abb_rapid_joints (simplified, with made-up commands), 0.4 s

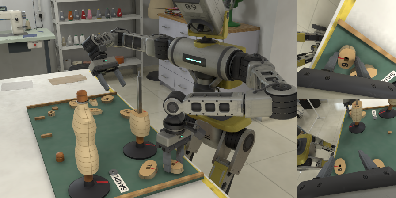R joints 85 88 -79 121 -46 70 -62, 329 -222 160, -1 74 -67, 100 1 0, 71. L joints 91 49 -98 110 -92 83 -26, 417 196 28, 0 0 -100, 100 5 0, 48. Torso joints 377. Base. Camera 1074 810 613, -62 -69 -38, -74 67 0
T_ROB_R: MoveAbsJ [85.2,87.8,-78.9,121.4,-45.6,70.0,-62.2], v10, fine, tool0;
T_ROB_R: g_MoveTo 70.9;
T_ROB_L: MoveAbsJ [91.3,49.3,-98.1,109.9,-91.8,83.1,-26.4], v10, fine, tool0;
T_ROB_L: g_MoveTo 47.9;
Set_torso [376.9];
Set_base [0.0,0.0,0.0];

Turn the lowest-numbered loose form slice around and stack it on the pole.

T_ROB_R: MoveAbsJ [85.0,87.9,-79.1,121.5,-45.7,69.8,-62.4], v10, fine, tool0;
T_ROB_L: MoveAbsJ [91.3,49.1,-99.0,109.7,-92.0,82.2,-42.8], v10, fine, tool0;
T_ROB_L: g_MoveTo 38.1;
Set_torso [378.1];
